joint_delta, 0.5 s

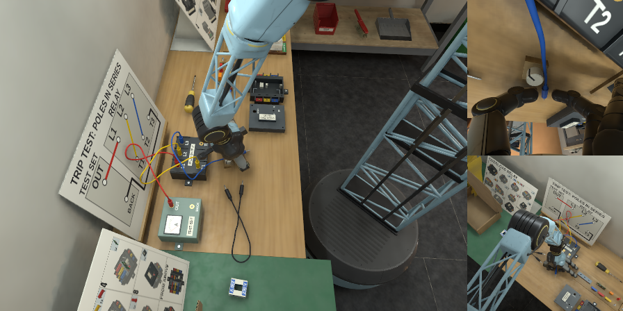R joints 39 89 -7 76 -11 35 82, 436 -455 15, -39 2 -92, -34 -93 12, 23, tips 0 -24 158, 30 125 157, 0 22 160, -30 124 157. Torso joints 929. Camera 845 -87 872, -38 -37 -85, -70 71 1

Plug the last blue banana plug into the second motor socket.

R500501499501501495500498t500501500m500498500r500500500
